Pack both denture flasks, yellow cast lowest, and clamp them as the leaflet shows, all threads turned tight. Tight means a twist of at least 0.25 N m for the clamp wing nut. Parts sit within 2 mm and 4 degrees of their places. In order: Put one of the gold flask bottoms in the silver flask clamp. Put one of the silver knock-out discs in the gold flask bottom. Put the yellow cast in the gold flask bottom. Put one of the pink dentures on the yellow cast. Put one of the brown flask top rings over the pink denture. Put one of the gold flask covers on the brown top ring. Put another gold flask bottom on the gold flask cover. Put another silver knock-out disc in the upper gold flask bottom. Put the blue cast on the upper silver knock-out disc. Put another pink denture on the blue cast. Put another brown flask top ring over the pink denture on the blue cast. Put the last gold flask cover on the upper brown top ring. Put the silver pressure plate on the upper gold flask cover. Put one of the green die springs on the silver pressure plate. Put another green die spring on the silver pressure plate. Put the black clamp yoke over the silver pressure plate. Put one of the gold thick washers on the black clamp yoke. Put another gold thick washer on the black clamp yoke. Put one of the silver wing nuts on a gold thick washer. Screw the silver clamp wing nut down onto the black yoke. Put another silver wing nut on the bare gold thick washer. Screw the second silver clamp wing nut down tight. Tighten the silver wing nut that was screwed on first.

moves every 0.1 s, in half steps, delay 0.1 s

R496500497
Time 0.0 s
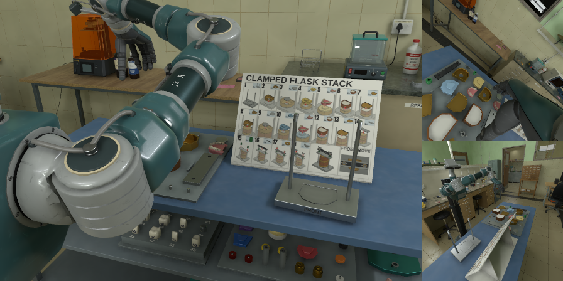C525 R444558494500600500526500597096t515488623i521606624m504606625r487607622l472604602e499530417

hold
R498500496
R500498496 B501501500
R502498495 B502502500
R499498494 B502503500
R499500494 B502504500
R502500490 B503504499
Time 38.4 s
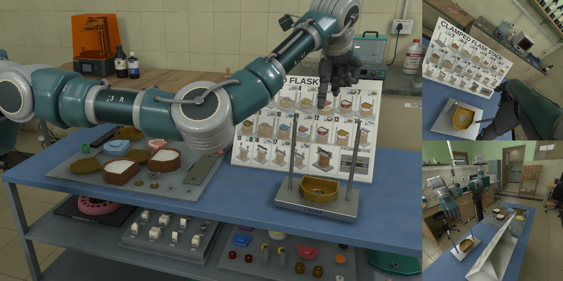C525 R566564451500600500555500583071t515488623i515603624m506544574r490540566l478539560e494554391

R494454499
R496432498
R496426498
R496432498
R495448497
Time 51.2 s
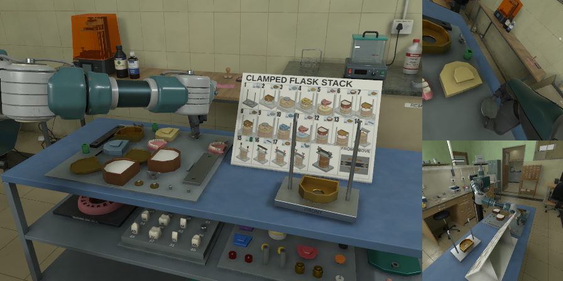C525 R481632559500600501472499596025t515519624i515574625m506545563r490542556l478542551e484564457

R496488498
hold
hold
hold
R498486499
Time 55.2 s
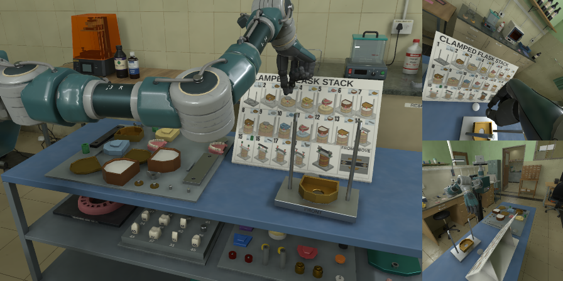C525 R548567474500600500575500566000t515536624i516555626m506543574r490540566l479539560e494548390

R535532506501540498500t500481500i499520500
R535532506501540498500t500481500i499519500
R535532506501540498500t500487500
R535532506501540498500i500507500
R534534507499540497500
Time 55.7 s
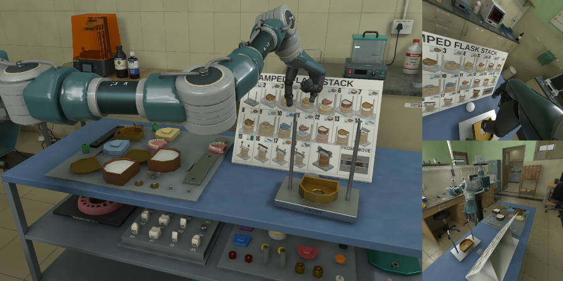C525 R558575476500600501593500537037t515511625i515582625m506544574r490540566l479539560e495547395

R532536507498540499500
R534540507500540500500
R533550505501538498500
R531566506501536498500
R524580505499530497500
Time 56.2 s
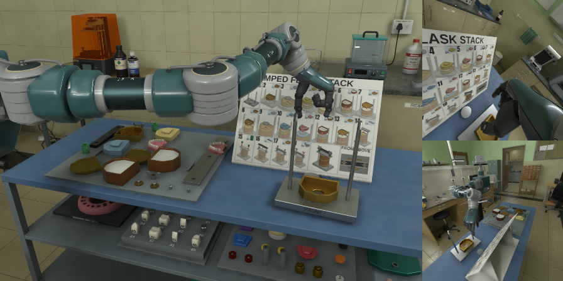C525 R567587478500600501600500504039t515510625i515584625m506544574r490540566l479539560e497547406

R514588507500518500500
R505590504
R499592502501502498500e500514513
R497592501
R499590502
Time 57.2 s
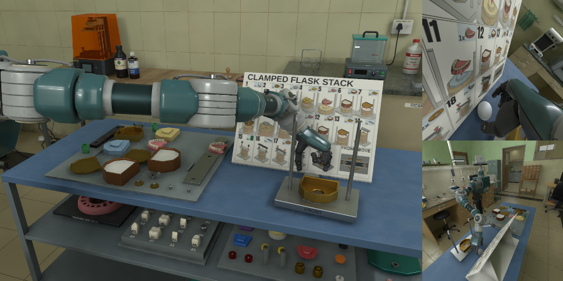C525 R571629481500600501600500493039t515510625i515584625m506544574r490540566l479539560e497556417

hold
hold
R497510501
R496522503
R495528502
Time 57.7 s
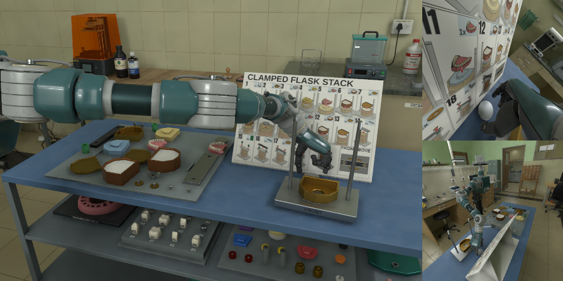C525 R571631481500600501600500493039t515510625i515584625m506544574r490540566l479539560e497557418

R496522500
R496514498
hold
hold
Rt500505500i500497500
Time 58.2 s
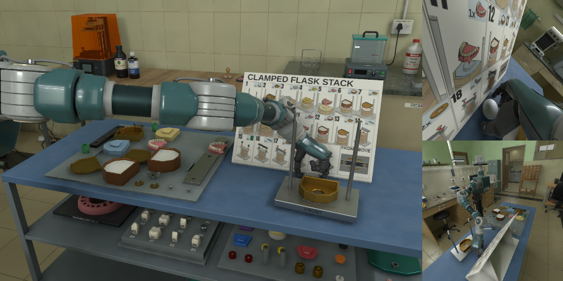C525 R571634481500600501600500493039t515510625i515584625m506544574r490540566l479539560e496559420

Rt500507500i500495500
R496500498t500506500
Ri500495500
Rt500504500i500495500
Ri500495500
Rt500504500i500495500
Rt500504500i500495500
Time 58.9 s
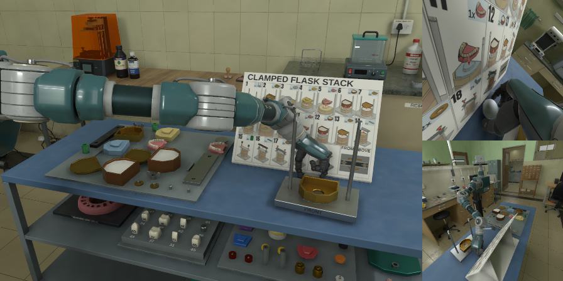C525 R571634481500600501600500493030t515516625i515578625m506544574r490540566l479539560e496559420

Rt500504500i500495500
Rt500505500i500495500
Ri500494500
Rt500501500i500499500
Rt500504499i501495499
Rt501509498i502491498m500500497r500500497l500500498
Rt501512498i502487498l501500497
Rt501512498m500500497r500500497
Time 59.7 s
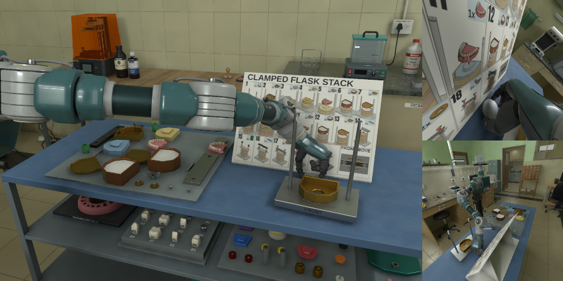C525 R571634481500600501600500492025t515519624i515574625m506543573r490540565l479539559e496559420

Rm500500497r500500497l501501497
Rt501512498m500500497r500500497
Rm500500497l500500498
R496500498m500500497r500500497l500500498
hold
Rm500500497r500501497l500501498
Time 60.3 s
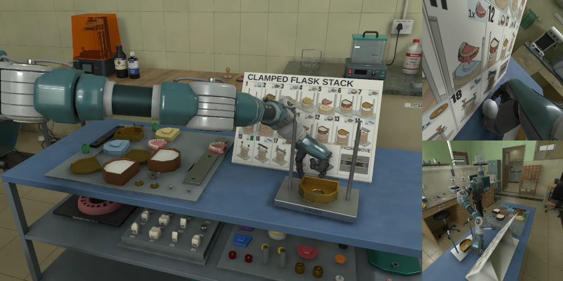C525 R571634481500600501600500493024t515519624i515574625m506544567r490540560l479540554e496559420

R496498498
hold
Rm500501498r500501498l500501499
R496496498
hold
R496494498m500501499r499501499l500501499
R496492498
R496488498
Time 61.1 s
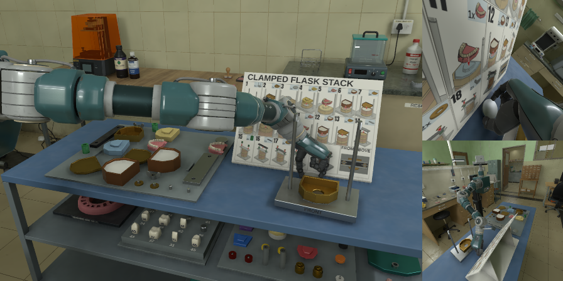C525 R571634481500600501600500493025t515519624i515574625m506545563r490542556l478542551e496559419

R496488498
R496490498
hold
hold
hold
R496486498
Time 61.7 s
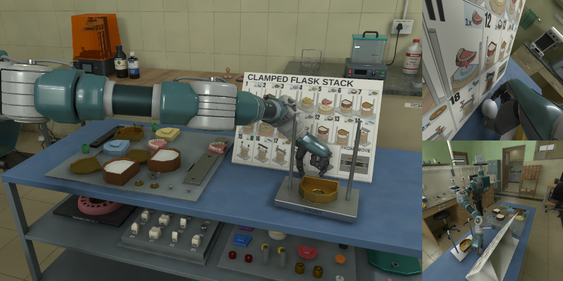C525 R571632481500600501600500492025t515519624i515574625m506545563r490542556l478542551e497558419

R496472498
R496454498
R496440498
R497416501
R498394499497500501500e502470492
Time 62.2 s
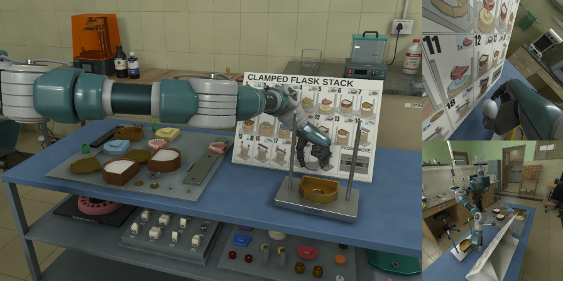C525 R571623481500600501600500492025t515519624i515574625m506545563r490542556l478542551e497556416

R496380500e501466494
R496378498
R496378500
R496380498500498500500
R494382488500494500500
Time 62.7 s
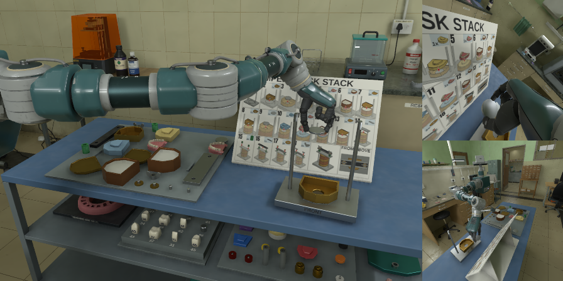C525 R571594481500600500600500493025t515519624i515574625m506545563r490542556l478542551e497549414

R492388474500488500500
R491408449499476502500t502512498r500501500
R488432428499466502500
R488456414500460500500
R486470413500458500500
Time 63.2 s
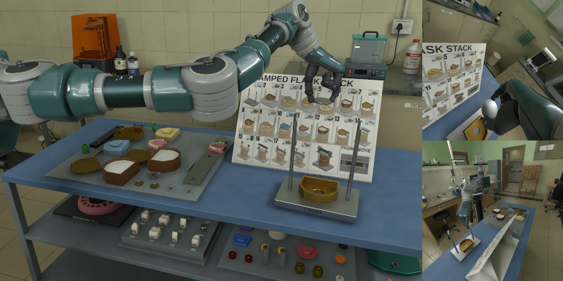C525 R569571470500600499599500511025t516519624i515574625m506545563r490543556l478542551e497545405

R487486416502458501500
R486502422502462501500
R490542442500472500500
R493578468500484500500
R497602488
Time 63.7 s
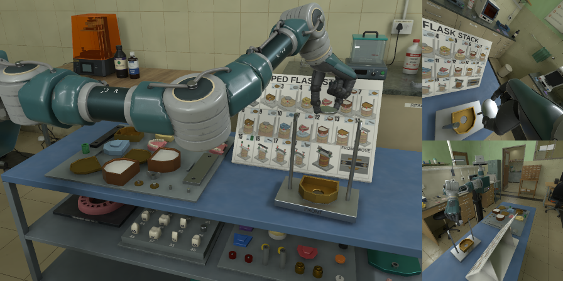C525 R567574452501600499591500541025t516519624i515574626m506545563r490543556l478542551e492549384

R497604496503500499500
R496604498
R495604497501500498500
R497606496501500498500
R496602498
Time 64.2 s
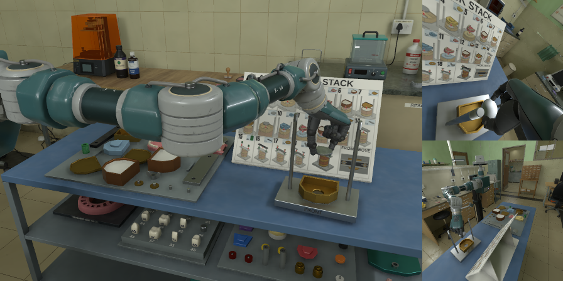C525 R567601452501600500591499542025t516519624i515574626m506545563r490543556l478542551e489549378

R498590499
R496570498501500498500
R496540498
hold
hold
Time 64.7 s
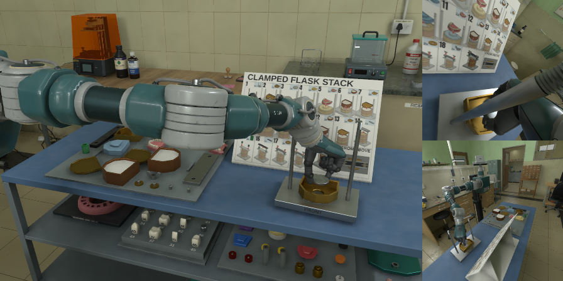C525 R567619451502600501591498542025t516519624i515574626m506545563r490543556l478542551e490549380

hold
R498510499
R498526499
R496534498
R496530498503500499500
R496522498
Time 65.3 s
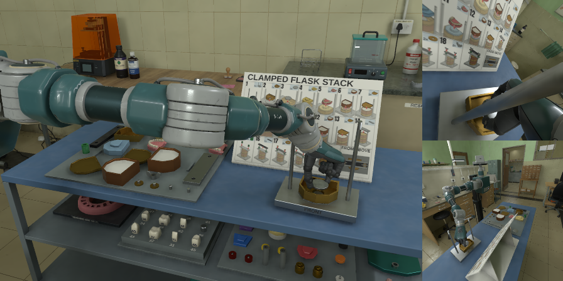C525 R567623451501600501591498542025t516519624i515574626m506545563r490543556l478542551e491549382

R496514498
hold
hold
Rt500508499i501491498
Rt500503500i500497500
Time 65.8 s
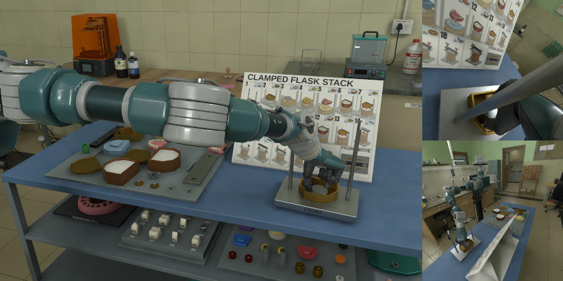C525 R567627451502600502591498542025t516519624i515574626m506545563r490543556l478542551e491549382

Rt500499500i500501500
Rt500499500
Rt500498500i500502500
Rt500497500i500503500
Rt500496500i500504500
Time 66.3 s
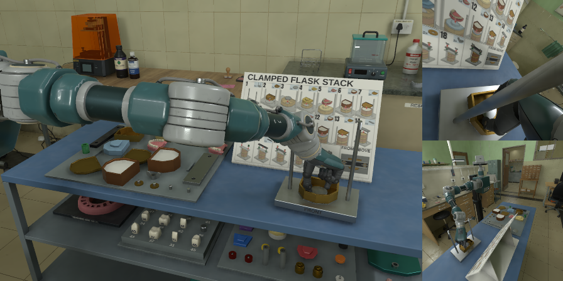C525 R567627451502600502591498542028t516517624i515575626m506545563r490543556l478542551e491549382

Rt500496500
R497500501t500497500i500504500
Rt500497500i501504500
R497498501t500497500
R497486501497500501500i501505500
R496474503496500503500
R495476502i500504500
Rt500501500i500501500m500500501
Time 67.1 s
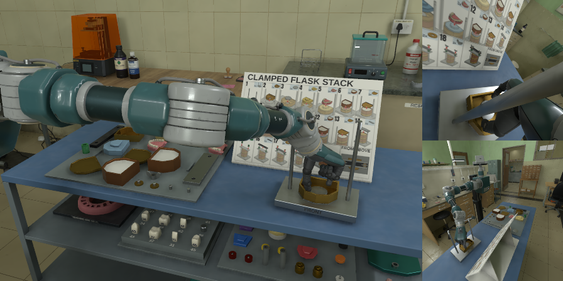C525 R567624452501600501591499542034t516513624i516580625m506545563r490543556l478542551e491549382

Rt500502500i499500500
Ri499498500
Rm500499504r500499502l500500502
Rt499505500i500495500m500498511r500497510l501497509
Rt499510500i500490500
Rt499511500i500488500
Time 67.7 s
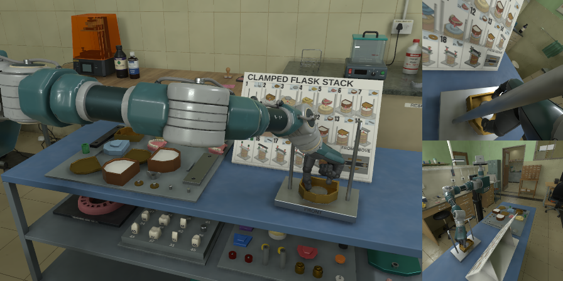C525 R567623452500600500591499542030t516516624i515578625m506544567r490542559l478541553e491549382

Rt499510500i500488500
Rt500501500i500497500
Rt501506499i501493498m500500498r500500499l500500498
Rt500502500i500498500m500501500r500500501l501500500
Rt500502500i500497500r500500501l501500500
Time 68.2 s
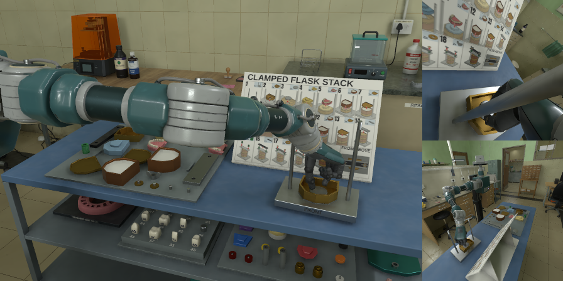C525 R567623451500600500591499542013t515526624i515566625m506543574r490540566l479539560e491549382

Rt500504499i500495499m500500499r500500499l500500499
Rt500499500i500499500m500500501r500501500l499500500
R498502499t500504499i500496499m500499500r500500499l500500499
R499508497t499499501i499503501m500500501r500500501l500500501
R497512496t500501500i500499500
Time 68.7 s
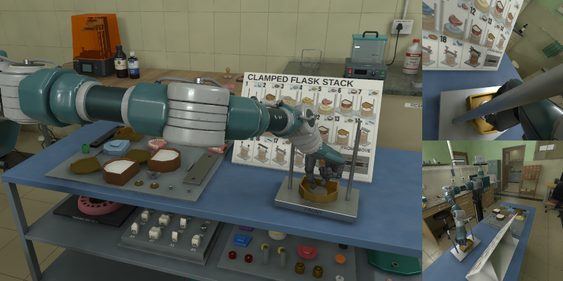C525 R567623451501600500591499542007t515530624i516561625m506544574r490540565l478539559e491549382

R496510498502500501500t500499501i500503501
R496504500
R496500500
Ri499502500
Ri499502500
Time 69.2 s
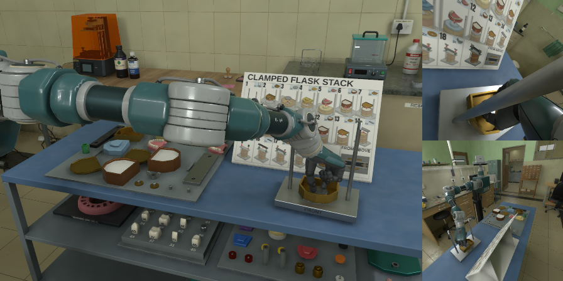C525 R567625451500600501591499542007t515531624i516562625m506544574r490540566l478539560e491549383

hold
R498498499
R498480499
R497458501
R496446500
R494452499
R496470498
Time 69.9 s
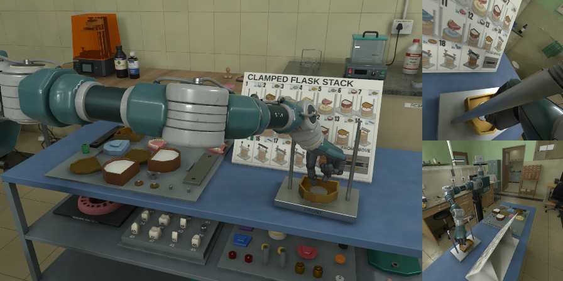C525 R567619451500600501591499542008t515530625i515563625m507544574r490540566l478539560e490549381

hold
Ri500499500
Ri500499500
Ri500499500
Rt500499500i500503501m500500501
Rt499490501i500513502m499498509
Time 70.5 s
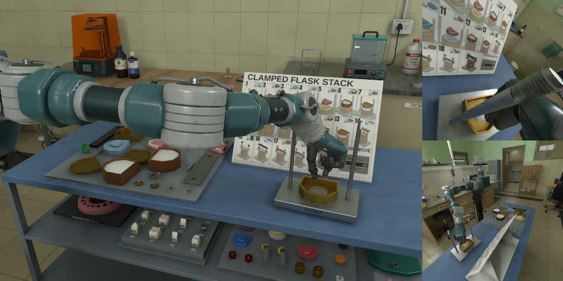C525 R567616451500600501591499542008t515530625i515563625m507544574r490540566l478539560e490548380

Rt500477502i502522503m498510532
Rt500464499i504530500m497537547
Rt501469498i508530497m500555540
Ri506521496m501548520
Rt500490498i505512497m502527504
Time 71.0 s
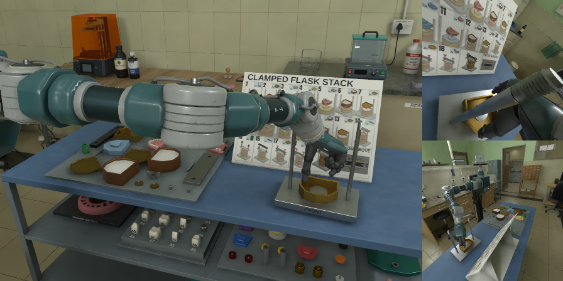C525 R567616451500600501591499542081t515495625i521599626m504584625r490540566l478539560e490548380

Rt500495499m501515500
hold
R496496498t500505501i500496501m501499500
R496472498t500504501i500494501m501496499
R496440500t500504501i500494501
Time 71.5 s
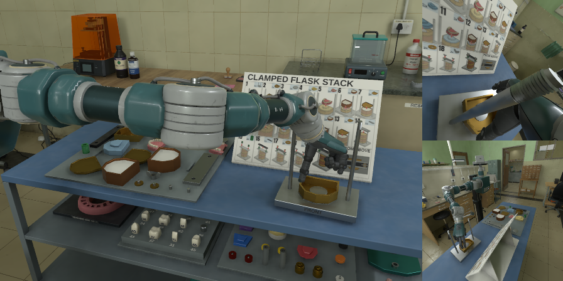C525 R567615451500600501591499542096t515491624i524604625m506603626r490540566l478539560e490548380

R497408501t500504501m500501500
R496390498t500502500m500499500
R496382500
R496382500497498501500e507504512
R496382503e512504526
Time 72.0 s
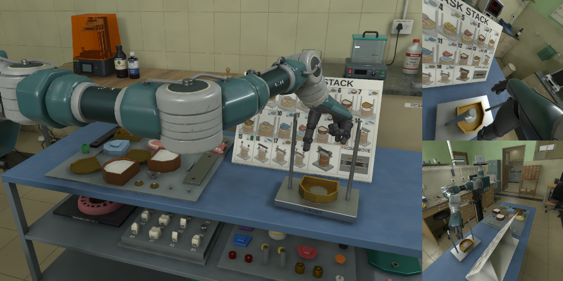C525 R567591451501600501591499542090t515495624i524599625m507600625r490540566l478539560e489548378

R496382505499500502500e514504531
R477400520500506500500
R451424543500512500500
R427456565498516499500
R416480578498518499500
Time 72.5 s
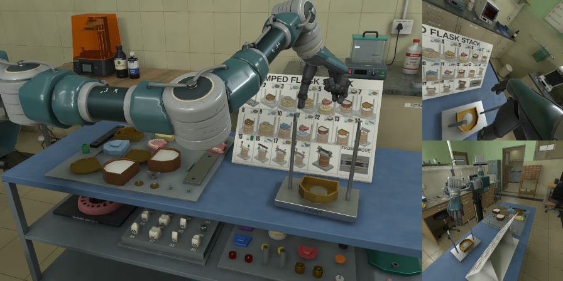C525 R561567457500600501593500537090t515494624i524599625m507600625r490540566l478539560e492548384

R412498582498520499500
R412500582500522500500
R411506579499520502500
R411512579499520502500
R415524577500520500500
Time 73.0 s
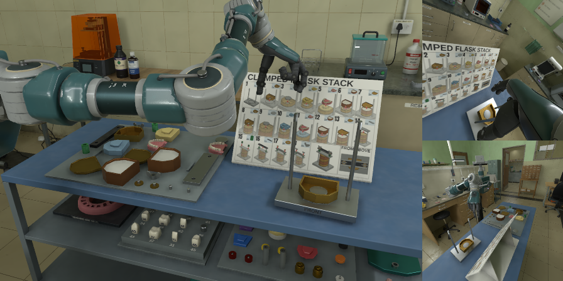C525 R540567477500600500598500521090t515494624i524599625m507600625r490540566l478539560e495547395

R417536576500520500500
R419544572500518500500e505500569
R419546572500518500500e502500574
R419546572500518500500e500500580
R417548571500518500500
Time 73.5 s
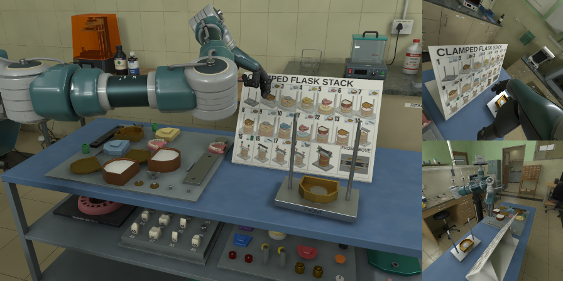C525 R520577496500600500600500504090t515494624i524599625m507600625r490540566l478539560e497547412

R419548572500518500500
R419548572500518500500
R419546572500518500500
R419548572500518500500e472510600
R419548572500518500500e467496597
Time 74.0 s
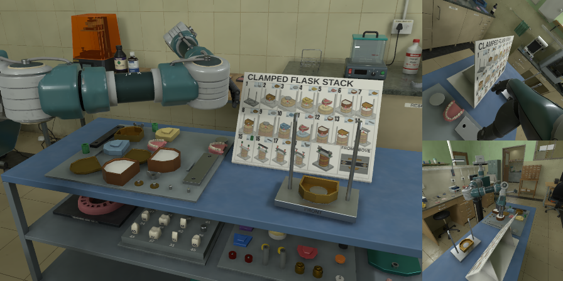C525 R500589515500600500599500488090t515494624i524599625m507600625r490540566l478539560e494551435

R419546572500518500500e461482596
R419544572500518500500
R420546570501518498500
R420550570501518498500
R422548571501518498500
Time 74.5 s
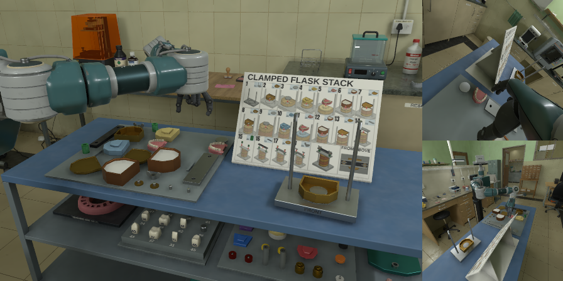C525 R480602534500600500596500472090t515494624i524599625m507600625r490540566l478539560e484551460

R419546572502518501500
R419546572502518501500e408470591
R420548570502518501500e394456591
R427542569504520497500
R438552550502514501500
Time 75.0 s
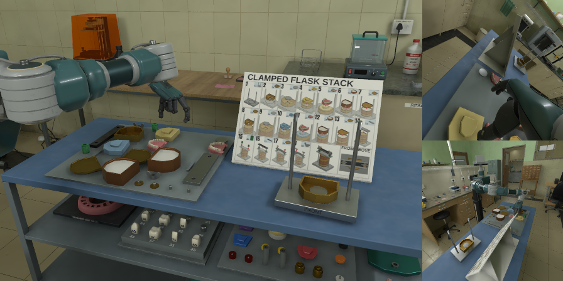C525 R461614552500600500590500457090t515494624i524599625m507600625r490540566l478539560e462550483

R465558527504508502500
R487540509
hold
R496500498
hold
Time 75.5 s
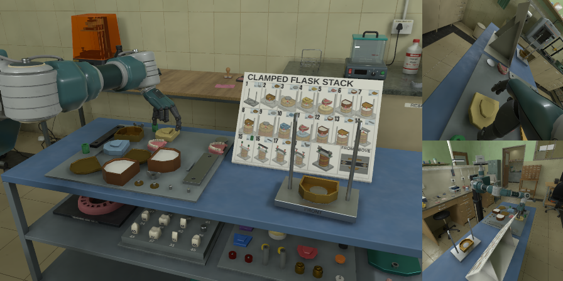C525 R455624558499600501588501452090t515494624i524599625m507600625r490540566l478539560e449557490

hold
hold
R497512496
R497524496498500499500
R497532496
R496528498
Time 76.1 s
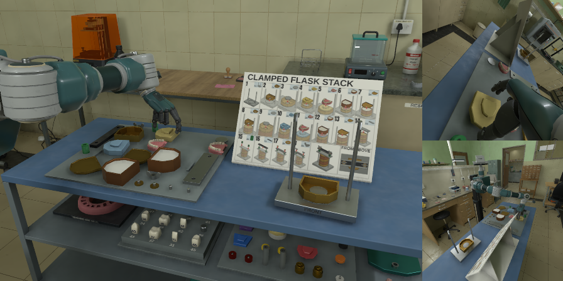C525 R455627558499600500588501452090t515494624i524599625m507600625r490540566l478539560e448558491

R496518498
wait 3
R499498497
hold
R500498496
hold
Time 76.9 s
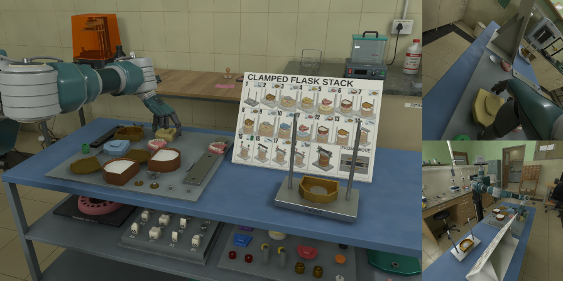C525 R455630558500600501588501452090t515494624i524599625m507600625r490540566l478539560e447561491

hold
hold
Rt500504500i500497500m500497500
Rt500506500i500495500m500495500
Ri500495500m500495500
Rt500506500i500495500m500495500
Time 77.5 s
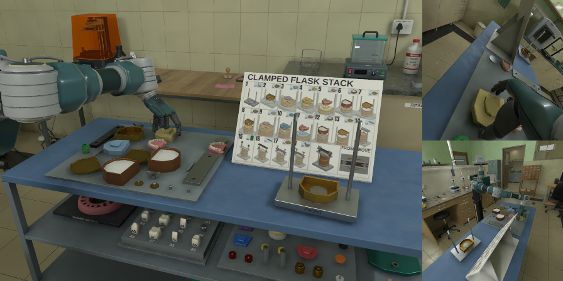C525 R455630558500600501588501452082t515499624i524595625m507596625r490540566l478539560e447561491

Rt500506500i500495500m500495500
Rt500501500i500495500m500495500
Ri500495500m500499500
Ri500495500
Ri500495500
Rt500513501m500495500r500500499l501500499
